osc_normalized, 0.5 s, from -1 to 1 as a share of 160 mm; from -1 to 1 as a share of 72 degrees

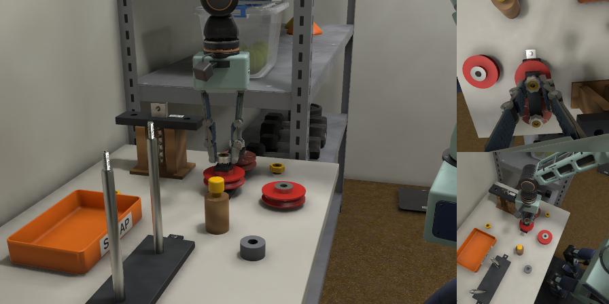R 478 77 84, 0 0 -100, 92 39 0, 28. Base. Camera 22 854 405, 47 -82 -34, -87 -49 -1

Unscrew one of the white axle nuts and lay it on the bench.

[-0.005, -0.002, 0.001, 0.000, -0.003, 0.403, 0.71, 0.000, 0.000, 0.000]
